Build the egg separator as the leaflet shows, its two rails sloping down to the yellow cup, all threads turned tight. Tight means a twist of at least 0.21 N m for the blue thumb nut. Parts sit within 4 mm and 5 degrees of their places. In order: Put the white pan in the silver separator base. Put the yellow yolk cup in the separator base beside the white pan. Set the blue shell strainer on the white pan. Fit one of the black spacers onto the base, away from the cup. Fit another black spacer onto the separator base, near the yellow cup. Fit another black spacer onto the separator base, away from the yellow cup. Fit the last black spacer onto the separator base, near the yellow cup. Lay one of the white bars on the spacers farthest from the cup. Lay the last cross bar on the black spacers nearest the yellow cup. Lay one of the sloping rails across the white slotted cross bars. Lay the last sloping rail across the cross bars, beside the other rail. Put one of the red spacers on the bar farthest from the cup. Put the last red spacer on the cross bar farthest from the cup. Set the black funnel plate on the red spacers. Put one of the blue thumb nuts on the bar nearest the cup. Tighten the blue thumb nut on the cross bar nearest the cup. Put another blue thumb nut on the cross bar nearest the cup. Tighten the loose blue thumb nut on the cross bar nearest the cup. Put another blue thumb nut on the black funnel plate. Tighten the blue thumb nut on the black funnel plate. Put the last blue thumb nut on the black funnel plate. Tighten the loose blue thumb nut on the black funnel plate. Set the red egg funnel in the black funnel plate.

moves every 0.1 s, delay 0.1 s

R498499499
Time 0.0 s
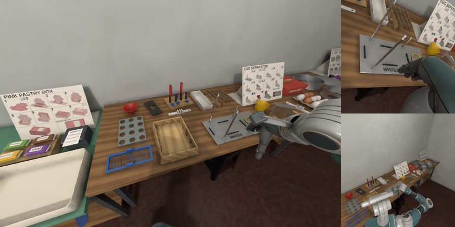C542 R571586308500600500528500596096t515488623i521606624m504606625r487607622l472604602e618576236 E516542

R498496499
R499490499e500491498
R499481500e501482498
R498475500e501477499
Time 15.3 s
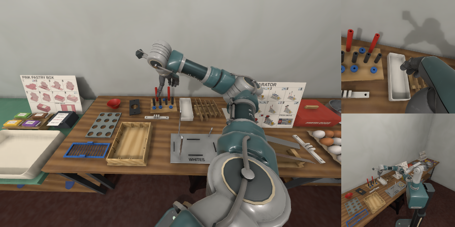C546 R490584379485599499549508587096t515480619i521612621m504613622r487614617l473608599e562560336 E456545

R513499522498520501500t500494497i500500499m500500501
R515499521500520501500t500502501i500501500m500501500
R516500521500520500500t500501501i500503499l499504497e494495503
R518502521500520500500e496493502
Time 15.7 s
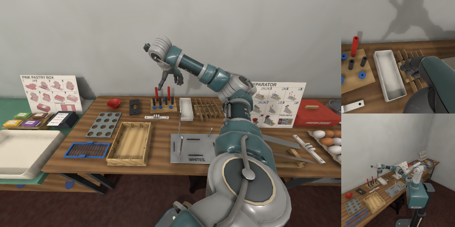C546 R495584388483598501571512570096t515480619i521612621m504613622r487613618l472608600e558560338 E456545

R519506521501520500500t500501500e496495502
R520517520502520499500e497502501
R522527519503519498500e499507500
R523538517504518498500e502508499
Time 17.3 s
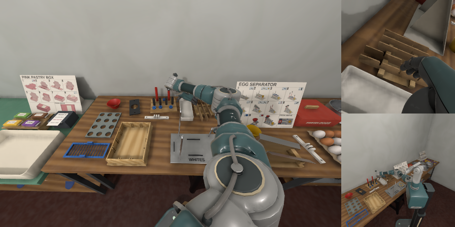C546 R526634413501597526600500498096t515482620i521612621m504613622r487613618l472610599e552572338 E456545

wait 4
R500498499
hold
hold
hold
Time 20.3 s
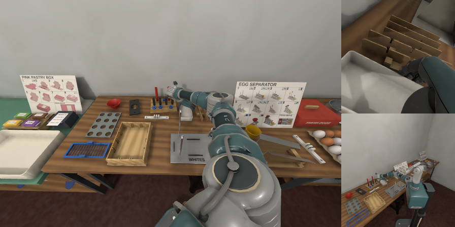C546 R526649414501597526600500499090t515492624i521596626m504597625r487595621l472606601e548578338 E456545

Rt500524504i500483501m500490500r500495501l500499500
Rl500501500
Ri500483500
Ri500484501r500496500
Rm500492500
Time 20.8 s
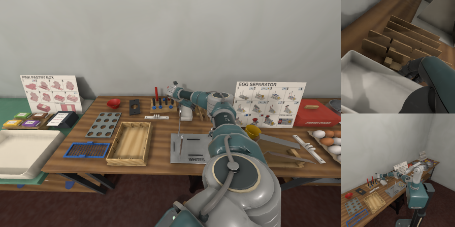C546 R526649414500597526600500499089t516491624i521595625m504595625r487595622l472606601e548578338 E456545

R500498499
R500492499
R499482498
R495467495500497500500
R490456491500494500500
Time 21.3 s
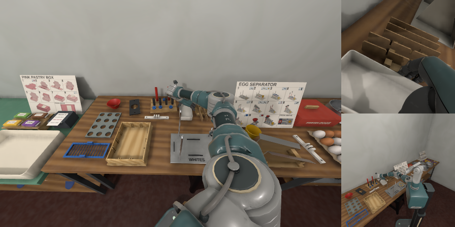C546 R526646414501597526600500499089t516491624i521595626m504595626r487595622l472606601e549577338 E456545

R481459485500488500500
R473469480500484500500
R468476478500481500500t498525504r501496500l500499500
R467477478500480500500
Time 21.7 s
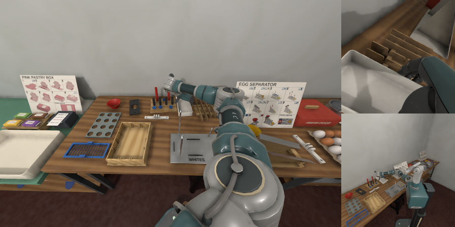C546 R519631409497597526599500513089t516491624i521595626m504595626r487595622l472606601e555571337 E456545

R467476478500480500500
R468476478500481501500t500525504l500502499
R468476478500481501500
R468476478500481500500
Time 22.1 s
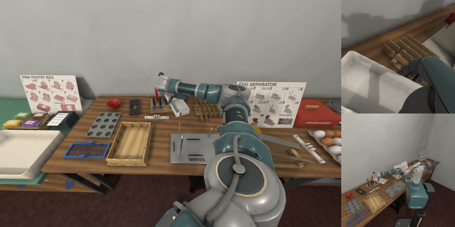C546 R505622401490596524592500540089t515491624i521595626m504595626r488595621l472605601e558568337 E456545

R467476478500480500500
R467477478500480500500
R467476478500480500500
R468476478500481500500
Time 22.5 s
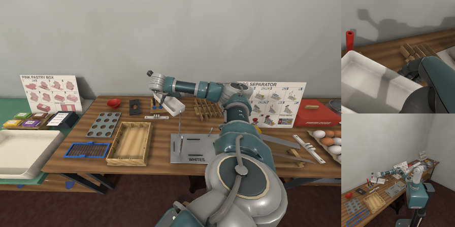C546 R492613392484596521577500563089t515491624i521595626m504595626r488595621l472607600e558566337 E456545

R467476478499481501500
R467476478499481500500
R467476478500480500500
R467476478500480500500
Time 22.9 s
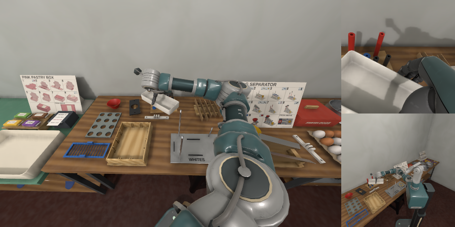C546 R479603383479597515558500582089t515491624i521595626m504595626r488595621l472607600e555564338 E456545

R467476478500480501500
R467476478500481501500
R468476478500481500500
R467476477500480500500
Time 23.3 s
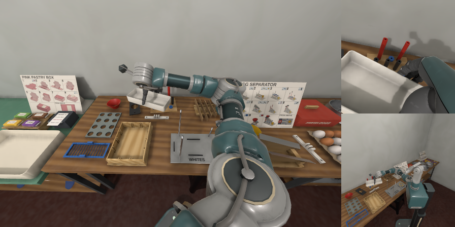C546 R466594375475596509533500594089t515491624i521595626m504595626r488595621l472607600e551563340 E456545

R467476478500480500500
R467476478500481500500e483491505
R467476478500481501500
R467475478500480501500t501524504i499484501r500495501
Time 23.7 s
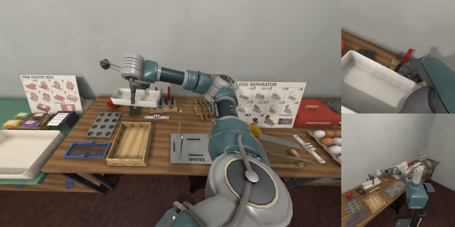C546 R452584366474597502506500600089t515491624i521595626m504595626r488595621l472607600e543559342 E456545

R467475478500480501500
R469477479500482500500
R480485486500488500500
R492493494r500497500
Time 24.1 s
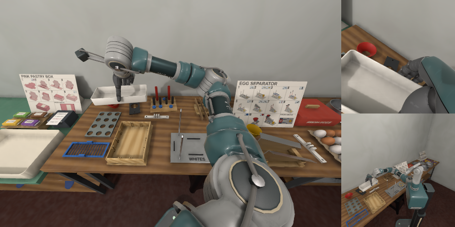C546 R439574358475597495479500598089t516491624i521595626m504595626r487595622l472607600e535555344 E456545

hold
hold
hold
hold
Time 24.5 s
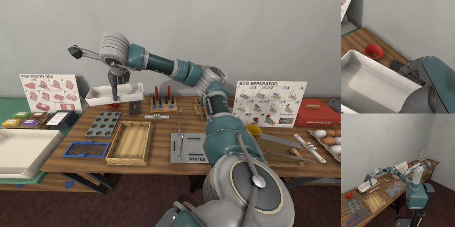C546 R437572357475597493475500597089t516491624i521595626m504595626r487595622l472607600e534555344 E456545

Rt498524504
R500500498
hold
hold
R500499498
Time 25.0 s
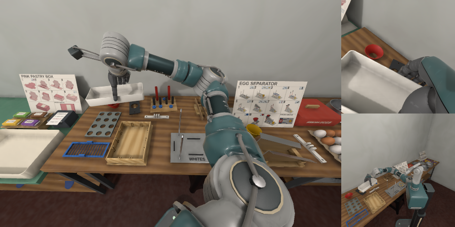C546 R437573357475597494475500597090t515490624i521595626m504595626r487595622l472607600e534555344 E456545

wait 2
B498499498
B489496493
B477492486
B463488478
B452485472
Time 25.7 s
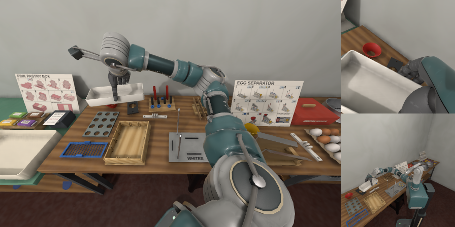C546 R438573356475597493475500597090t515490624i521595626m504595626r487595622l472607600e536555343 E456545

B443482467
B438480463
B435479461
B435479461
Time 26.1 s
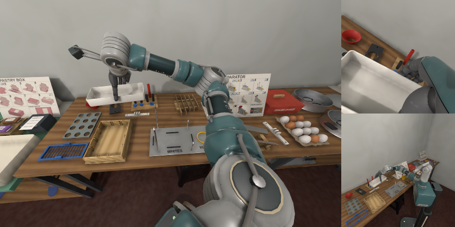C546 R438572356474596494475500597090t515490624i521595626m504595626r487595622l472607600e534555344 E456545

B437480463
B442481465
B449484470
B459486475
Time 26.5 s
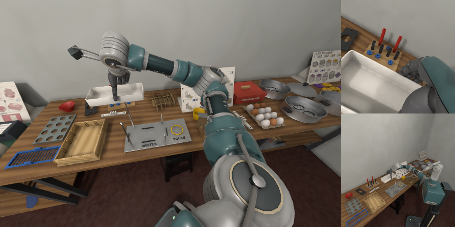C546 R437573356474596494475500597090t515490624i521595626m504595626r487595622l472607600e533555344 E456545

B471490482
B484494490
hold
hold
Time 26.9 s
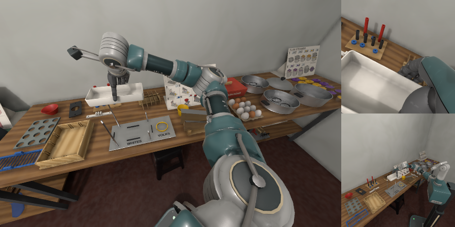C545 R436573357474596494475500597090t515490624i521595626m504595626r487595622l472607600e531555345 E456545

hold
hold
hold
hold
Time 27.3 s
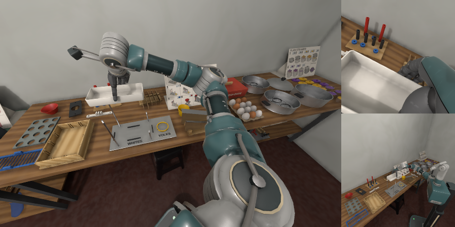C546 R437573357475597493475500597090t515490624i521595626m504595626r487595622l472607600e534555344 E456545

hold
hold
R499522499
R500545499
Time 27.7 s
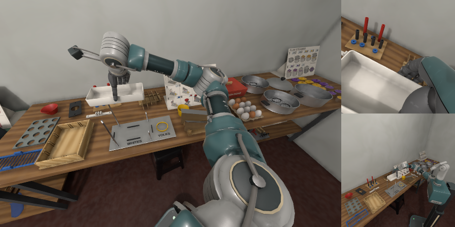C546 R437573357475596494475500597090t515490624i521595626m504595626r487595622l472607600e534555344 E456545

R501561499
R500559499
R499559498
R499558498
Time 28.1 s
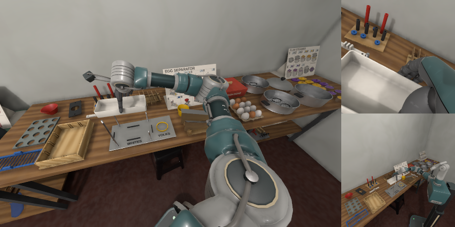C546 R437593357475596493475500597090t515490624i521595626m504595626r487595622l472607600e537563343 E456545

R500559498501500499500
R500557499
R500551499
R500543499
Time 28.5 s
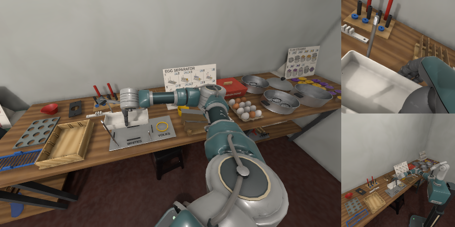C546 R437617356475597494475500597090t515490624i521595626m504595626r487595622l472607600e538572342 E456545

R500533498t500524504
R501526498
R500518498
R500514499
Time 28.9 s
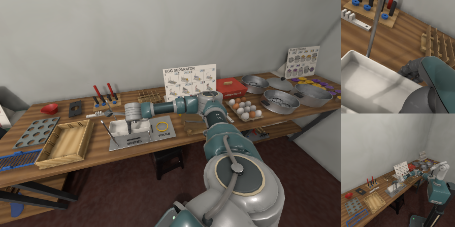C546 R437632356475597493475500597089t515491624i521595626m504595626r487595622l472607600e538578340 E456545

R500511499
R501510499
R500506498
hold
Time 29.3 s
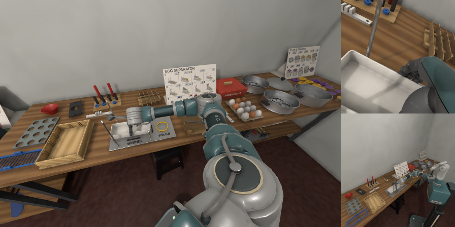C546 R437638356475597493475500597089t515491624i521595626m504595626r487595622l472607600e538580340 E456545

R500499499
hold
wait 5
R500500499
R500502499500499500500
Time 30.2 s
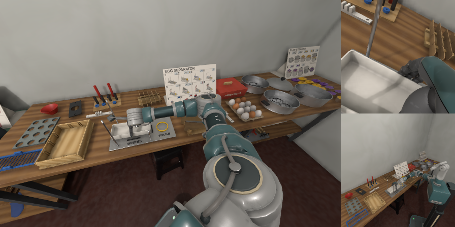C546 R437639356475597493475500597089t515491624i521595626m504595626r487595622l472607600e538581340 E456545

R501504499
R501505499500499499500
R501505499
R500505499500499499500
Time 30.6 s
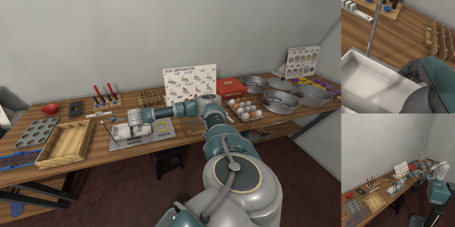C546 R437641357476597493474500596089t515491624i521595626m504595626r487595622l472607600e538581340 E456545

R500505499
R500505498
R500505498500499499500
R500505498
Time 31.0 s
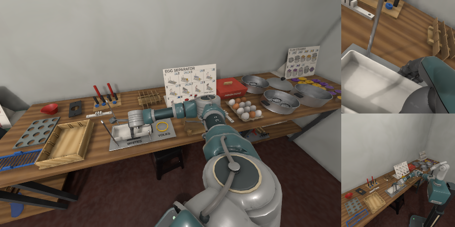C546 R437643357477597493473501596089t515491624i521595626m504595626r487595622l472607600e538582339 E456545

R500503499
hold
R500499499
hold
hold
